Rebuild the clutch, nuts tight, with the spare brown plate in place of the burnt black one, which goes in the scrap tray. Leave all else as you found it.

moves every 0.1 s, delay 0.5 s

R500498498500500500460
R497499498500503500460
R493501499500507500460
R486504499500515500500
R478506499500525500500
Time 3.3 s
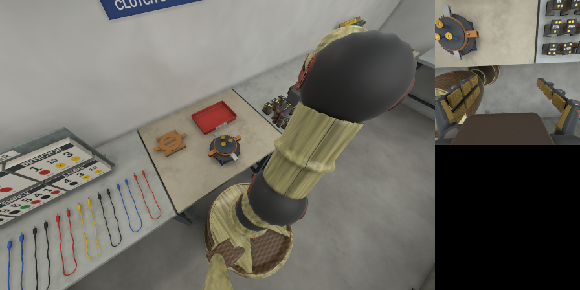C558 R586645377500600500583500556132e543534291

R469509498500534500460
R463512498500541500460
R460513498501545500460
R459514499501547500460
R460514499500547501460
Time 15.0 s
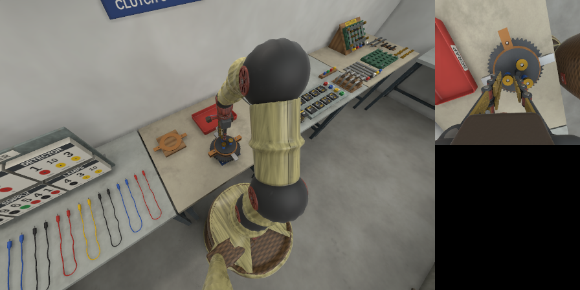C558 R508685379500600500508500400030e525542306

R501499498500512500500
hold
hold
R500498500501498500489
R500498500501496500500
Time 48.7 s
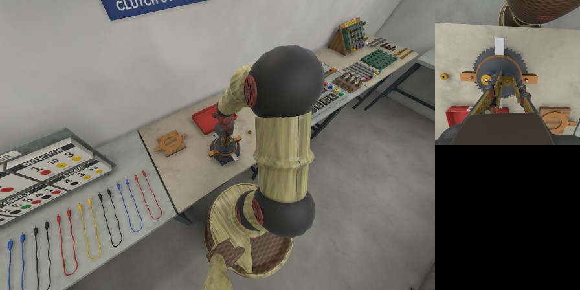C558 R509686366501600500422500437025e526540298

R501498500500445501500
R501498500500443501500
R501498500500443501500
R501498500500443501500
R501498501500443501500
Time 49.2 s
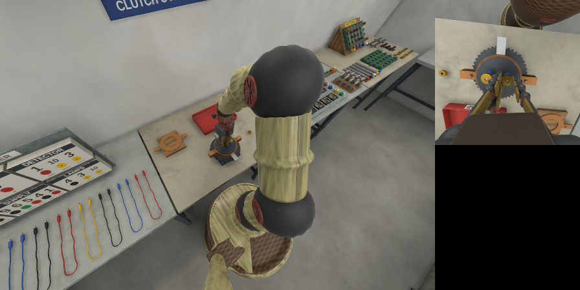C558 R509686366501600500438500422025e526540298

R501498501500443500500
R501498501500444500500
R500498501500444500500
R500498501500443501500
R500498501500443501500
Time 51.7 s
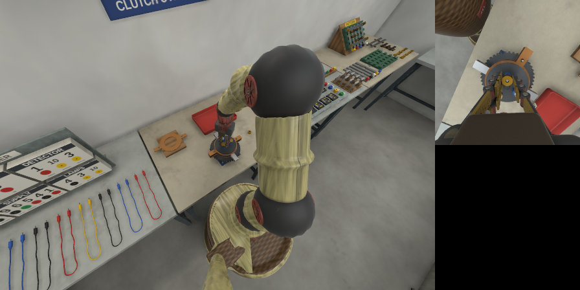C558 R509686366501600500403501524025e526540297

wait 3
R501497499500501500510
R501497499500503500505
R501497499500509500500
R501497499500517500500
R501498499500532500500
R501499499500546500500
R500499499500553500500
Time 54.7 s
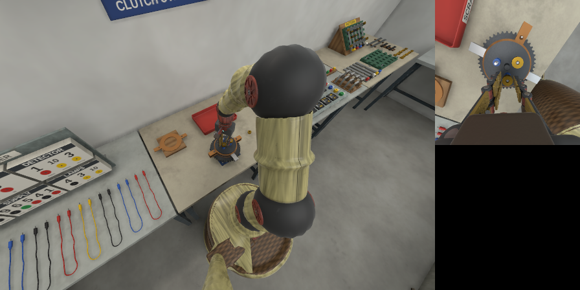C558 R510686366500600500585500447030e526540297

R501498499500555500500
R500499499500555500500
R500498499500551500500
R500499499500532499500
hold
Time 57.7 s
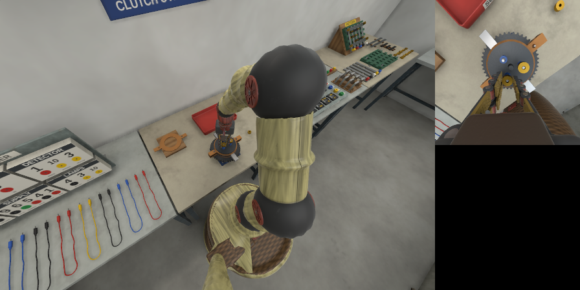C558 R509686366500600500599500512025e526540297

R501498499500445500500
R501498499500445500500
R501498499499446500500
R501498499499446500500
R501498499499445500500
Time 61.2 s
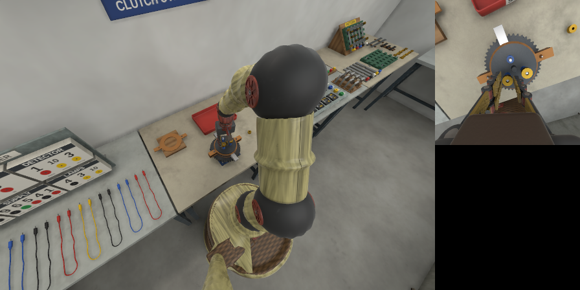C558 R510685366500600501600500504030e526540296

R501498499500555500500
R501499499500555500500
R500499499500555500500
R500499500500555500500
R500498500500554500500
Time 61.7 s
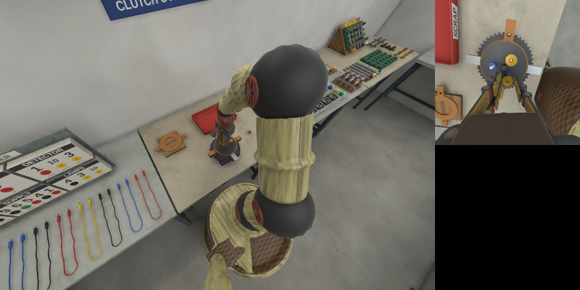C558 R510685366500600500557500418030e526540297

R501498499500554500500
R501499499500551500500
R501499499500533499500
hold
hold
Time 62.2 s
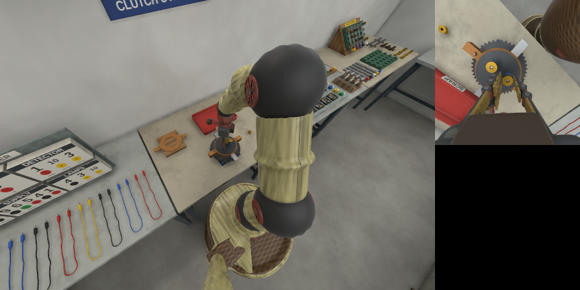C558 R510686366500600500469500405030e526540297

hold
hold
R500499499500499501489
R500499499500496501500
R501498499500491500500
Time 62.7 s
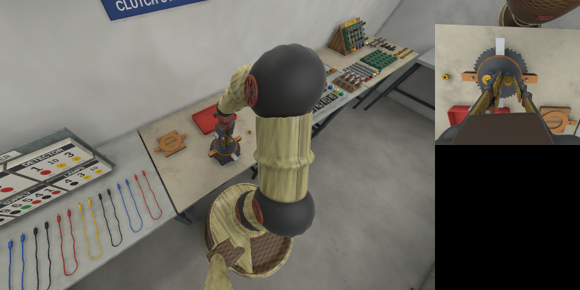C558 R510685366501600500422500438030e526540297

R501498499500484500500
R501498499500468500500
R501498499501454500500
R501498499501447500500
R501498500500445500500
R501498500500445500490
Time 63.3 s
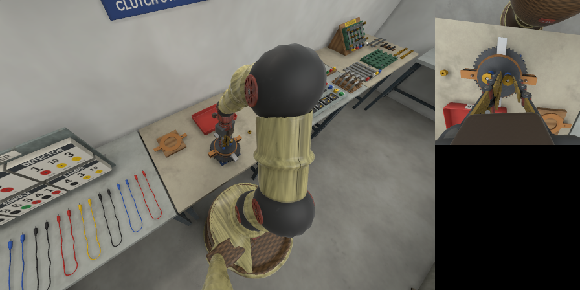C558 R510685366500600500431500428026e526540297

R501498500500445500500
R501498500500445500500
R501498500500445501500
R501498500499445501500
R501498500500445500500
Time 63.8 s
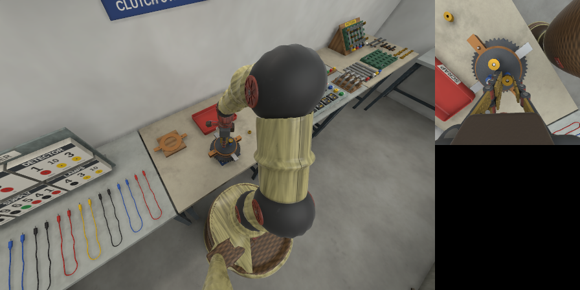C558 R509685366500600500507500400025e526540297

R501498500500445500500
R501498500500445500500
R501498500500445500500
R500498500500445501500
R500498500500446501500
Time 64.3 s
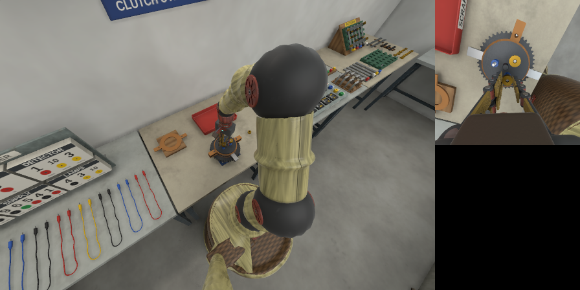C558 R509685366500600500588500453025e526540297

R500498499500446501500
R500498499500445501500
R500498499500445501500
R500498499500445501500
R500498499500445501500
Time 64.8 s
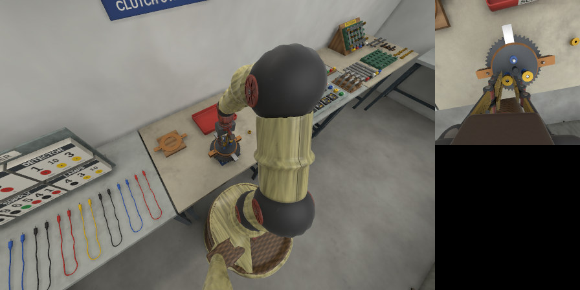C558 R510685366500600500586500550025e526540297

R500498499500445500500
R501498499500445500500
R501498499500445500500
R501498499500445500500
R501498499500445500500
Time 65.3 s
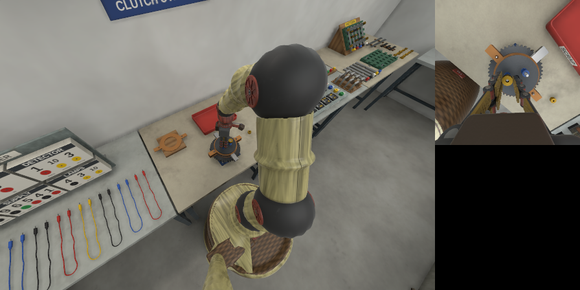C558 R509685366500600500503500600025e526540297

R501498499500449500500
R501499499500468500500
R501499499500488500500
hold
hold
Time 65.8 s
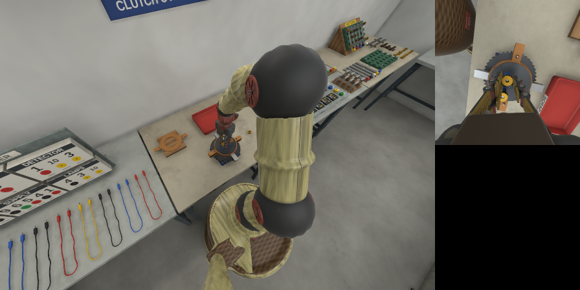C558 R510685366500600500412500547025e526540297

R501499499500502500510
R501499499500504500505
R501499499500509500500
R501499499500516500500
R501498499500532500500
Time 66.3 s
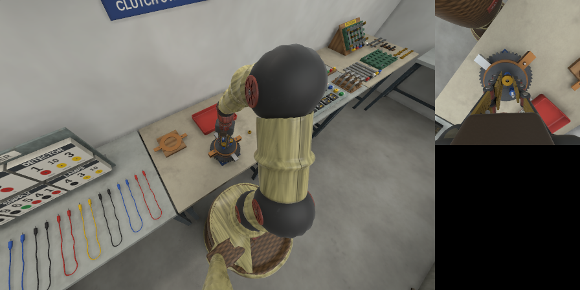C558 R510685366500600500402500520025e526540297

R501498499500546500500
R500498500500553500500
R500499499500555500500
R500499499500555500500
R501499499500555500500
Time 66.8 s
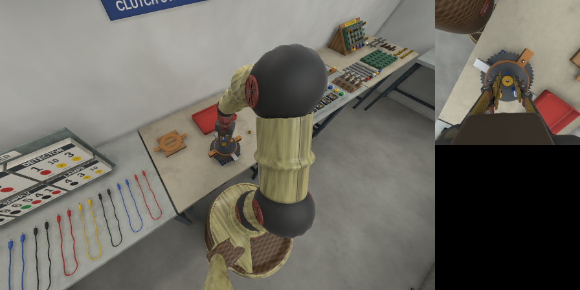C558 R510685366500600500408500539030e526540297

R501498500500555500500
R501498499500555500500
R501499499500554500500
R501499499500554500500
R500499499500555500500
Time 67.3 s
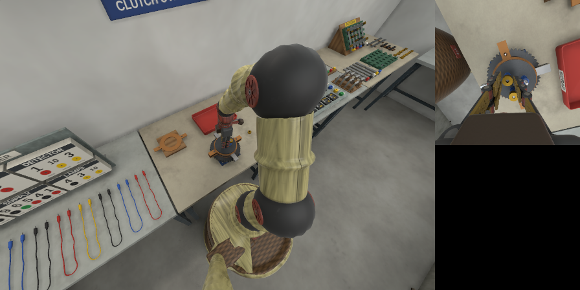C558 R509685366500600500491500600030e526540297

R500498499500555500500
R501498499500555500500
R501498499500555500500
R501499499500555500500
R500499499500554500500
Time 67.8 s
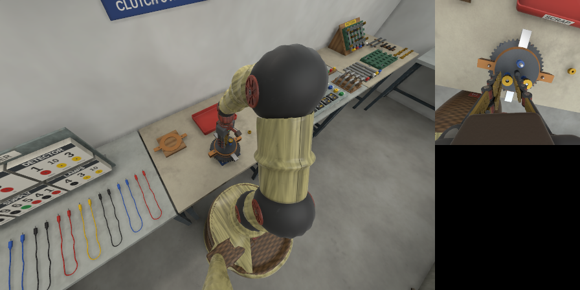C558 R510685366499600500573500568030e526540297

R500499499500554500500
R501499500500555500500
R501498500500555500500
R501498499500555500500
R500498499500555500500
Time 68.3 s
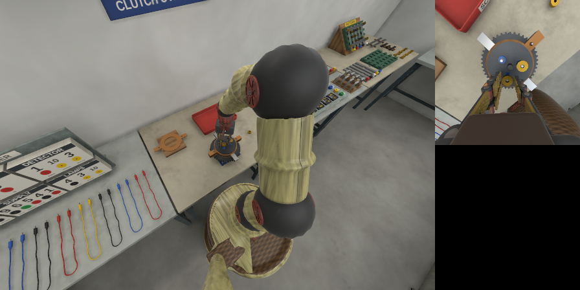C558 R510685366500600501594500465030e526540296

R500499499500555500500
R500499499500554500500
R501499499500554500500
R501499499500555500500
R501498499500551500500
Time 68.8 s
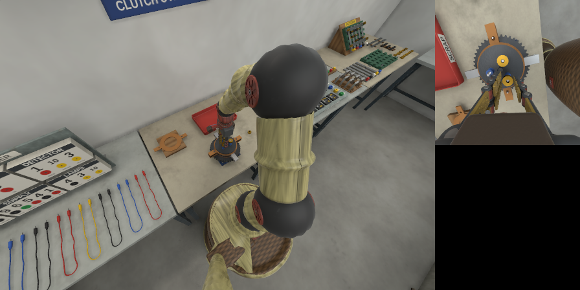C558 R510685366500600500519500402030e526540297

R500498499500532499500
R500498499500512499500
R500499499500502500500
hold
hold
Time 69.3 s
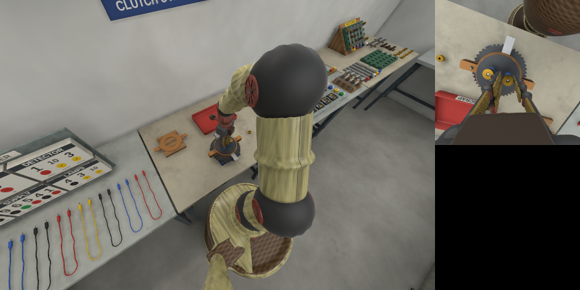C558 R510685366500600500435500424030e526540297

R501499499500498500489
R501499499500496500500
R501499499500491500500
R501498499500484500500
R500498499500468500500
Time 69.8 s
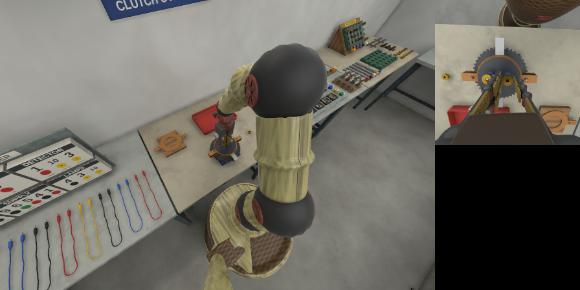C558 R509685366500600500421500438030e526540297

R501498500501454501500
R501498500500447501500
R501498500500445500500
R501498500500445500490
R501498500500445501500
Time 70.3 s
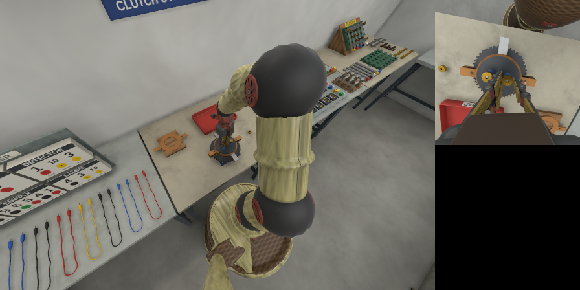C558 R510685366501600500442500419025e526540297

R501498500500445501500
R501498500500445500500
R500498500500445500500
R500498500500446501500
R500498499500446501500
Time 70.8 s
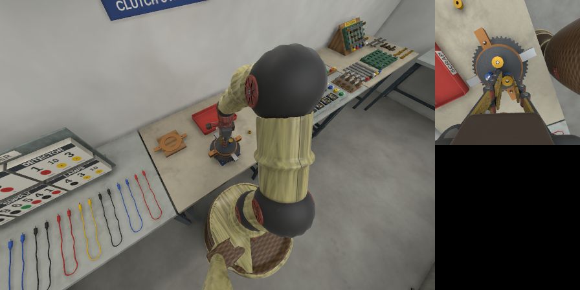C558 R510685366500600500527500404025e526540297

R500498499500445500500
R500498499500445501500
R500498499500445501500
R500498499500445501500
R500498499500445501500
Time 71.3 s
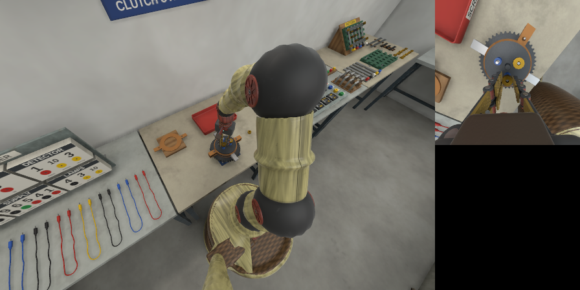C558 R509685366500600500598500481025e526540297

R500498499500445501500
R501498499500445501500
R501498499500446501500
R501498499500446500500
R501498499500445500500
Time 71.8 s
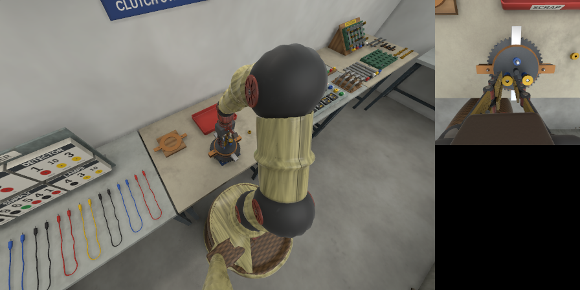C558 R509685366500600500568500574025e526540297

R501498499500445500500
R501498499500445500500
R501498499500445500500
R501498499500445500500
R501498499500449500500
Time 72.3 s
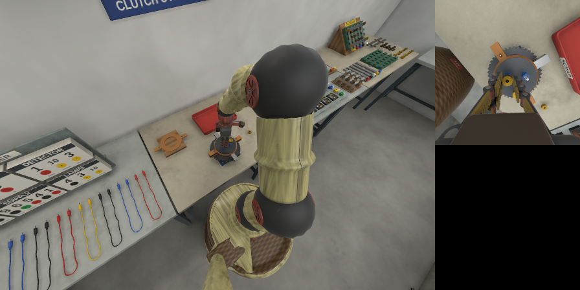C558 R510685366500600500474500596025e526540297

R501498499500467500500
hold
hold
hold
R501498499500502500510
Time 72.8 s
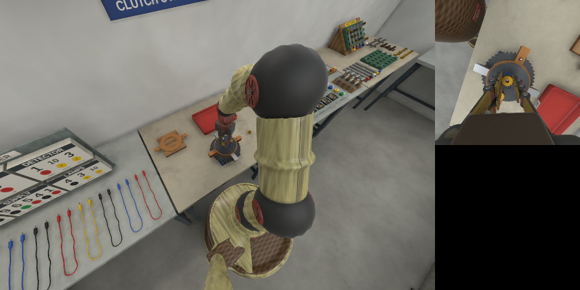C558 R510685366500600500408500539025e526540297

R501498499500504500505
R501498499500509500500
R501498499500516500500
R501498499500532500500
R501499500500546500500
R501499500500553500500
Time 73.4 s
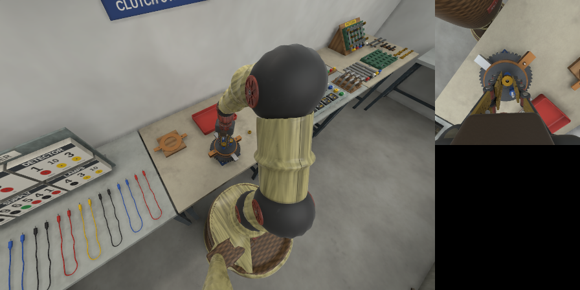C558 R510685366500600500402500522025e526540296

R500499499500555500500
R500498499500555499500
R501498499500555499500
R501499499500555500500
R501499499500555500500
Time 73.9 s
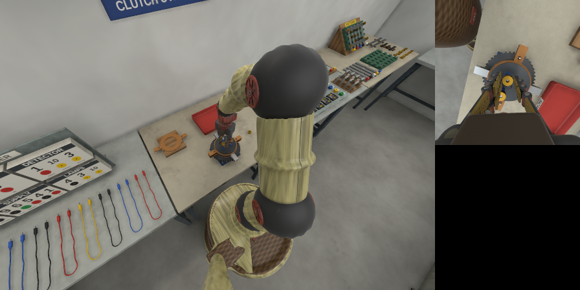C558 R510685366500600500428500570030e526540297

R500499499500554500500
R500498499500554500500
R501499499500555500500
R501498499500555500500
R501499499500555500500
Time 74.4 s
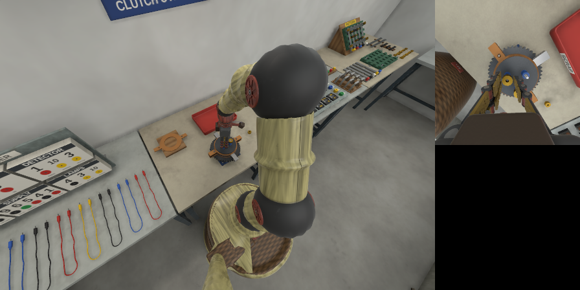C558 R510685366500600500511500599030e526540297

R500498499500555500500
R500499499500555500500
R501499499500554500500
R501499499500554499500
R501498499500555499500
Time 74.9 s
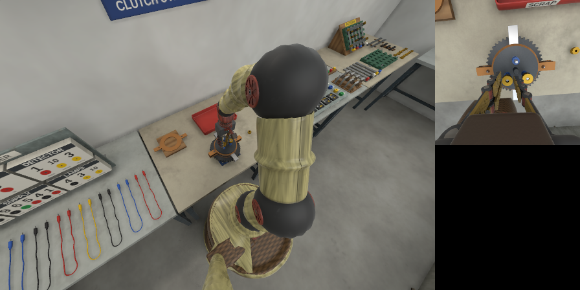C558 R510685366500600500594500534030e526540296

R500498500500555500500
R500499499500555500500
R501499499500555500500
R501498499501555500500
R501498499501555500500
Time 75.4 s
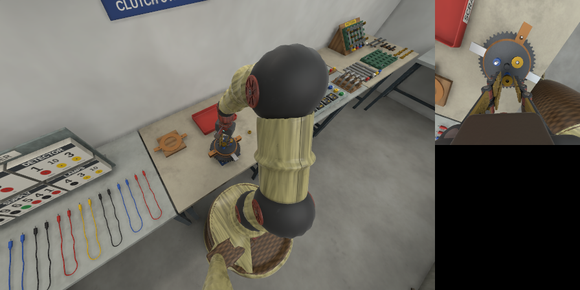C558 R510685366500600500579500438030e526540297

R500499499500554500500
R500499499500554500500
R500499500500551499500
R501498499500533500500
hold
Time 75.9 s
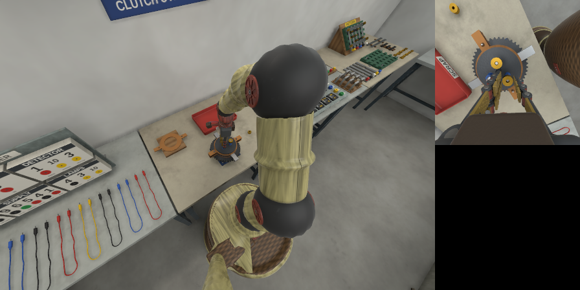C558 R510685366500600500489500401030e526540296

hold
hold
hold
hold
R500499499
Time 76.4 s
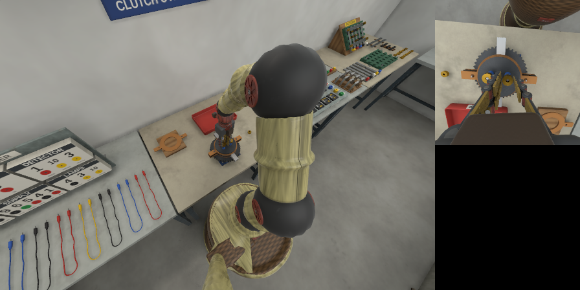C558 R510685366500600500422500438030e526540296

hold
R500499499
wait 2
R500499500500499500489
R501499500500497500500
R501499499500491500500
R501499499500483500500
R500498499500468500500
R501498499500454500500
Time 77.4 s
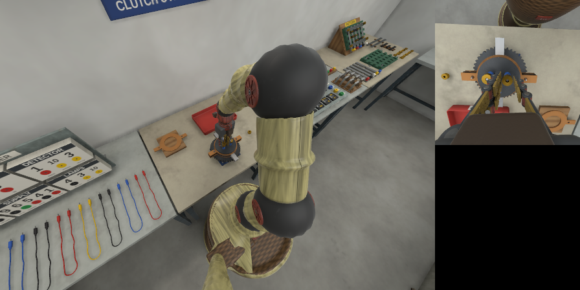C558 R509685366500600500422500438030e526540297

R501498499500447500500
R501498500500446500500
R501498500500445501490
R501497500500445501500
R501497500500445500500
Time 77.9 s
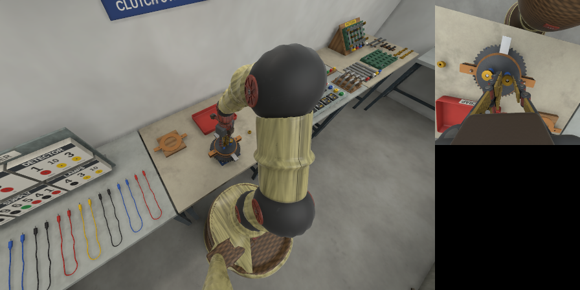C558 R509685366500600500449500414025e526540297

R501497500500445500500
R500497500500445501500
R500497500500445501500
R500497500500445501500
R500497500501445501500
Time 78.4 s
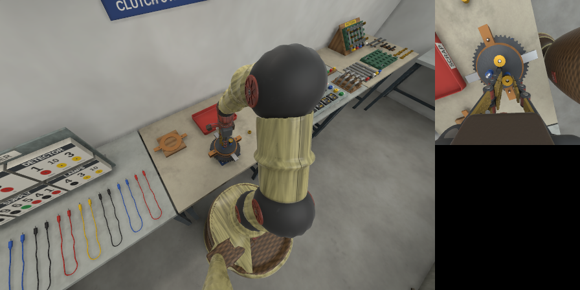C558 R509685366500600500546500411025e526540297

R500497500501446501500
R500496500500446501500
R499496500500445501500
R499496500500445501500
R499496500500445501500
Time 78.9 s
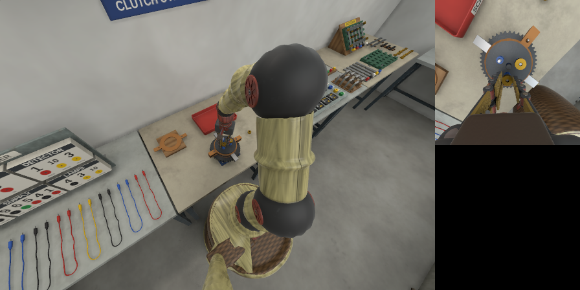C558 R509685366500600500600500492025e526540297

R499496500500445501500
R499496500500445501500
R499496499500445501500
R499496499500445501500
R499496499499446501500
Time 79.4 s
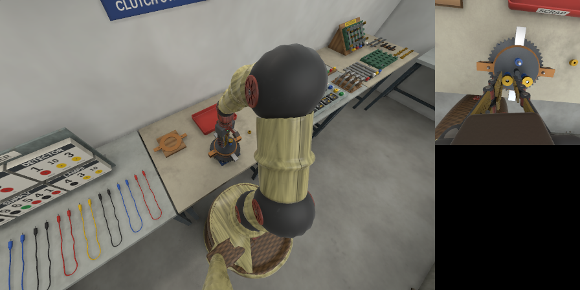C558 R509685366500600500560500580025e526540297

R500496499499446501500
R500496499500445500500
R500498499500445500500
R500498499500449500500
R500498499500468501500
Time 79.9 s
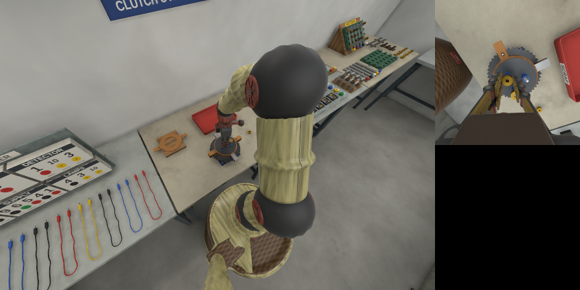C558 R509685366500600500473500596025e526540296

R501498499500488501500
hold
hold
R500493499
R502486500500501500500
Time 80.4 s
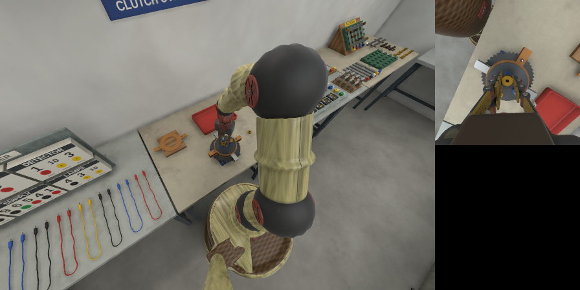C558 R509684366501600499405501531025e526540296

R510483505500509500500
R521485510500518500500
R533491518500529500500
R543497524500538499500
R548499527500543499500
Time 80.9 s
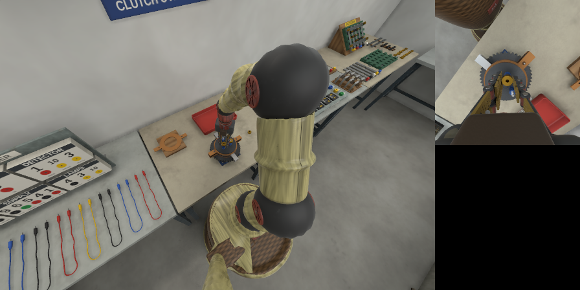C558 R509683366500600499402500520025e527539294

R549499527500545499500
R549499527500545498500
R549499526500545498500
R548498526501545498500
R548499526501545498500
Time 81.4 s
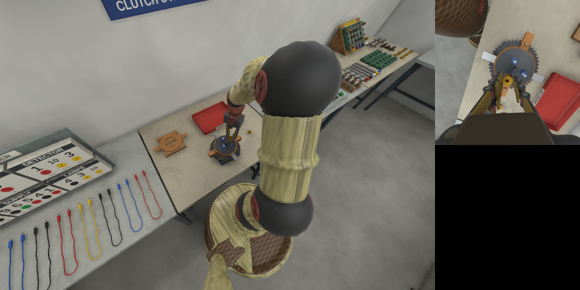C558 R522678374499600499418500557025e530539297

R545504525500546498500
R540511522500548499500
R529525516501549499500
R517539509501548499500
R507549502500547498500
